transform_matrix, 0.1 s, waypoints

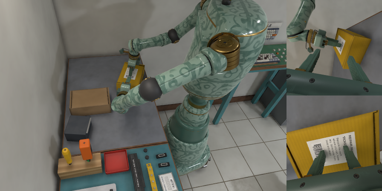R 454 -123 89, 10 0 -99, -4 -100 0, 46. L 437 72 154, -3 -98 -21, 2 21 -98, 70. Base. Camera 288 949 990, 5 -69 -72, -99 -13 6
right matrix: 0.994 -0.036 0.100 0.454 -0.036 -0.999 -0.003 -0.123 0.100 -0.001 -0.995 0.089; gripper: 0.046
left matrix: -0.999 0.019 -0.030 0.437 0.033 0.210 -0.977 0.072 -0.012 -0.978 -0.210 0.154; gripper: 0.070
base: 0.000 0.000 0.000

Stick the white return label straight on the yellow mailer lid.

right matrix: 0.995 -0.034 0.097 0.454 -0.033 -0.999 -0.005 -0.123 0.098 0.001 -0.995 0.092
left matrix: -0.999 0.020 -0.034 0.433 0.037 0.212 -0.977 0.093 -0.012 -0.977 -0.212 0.166
base: -0.001 0.001 0.000
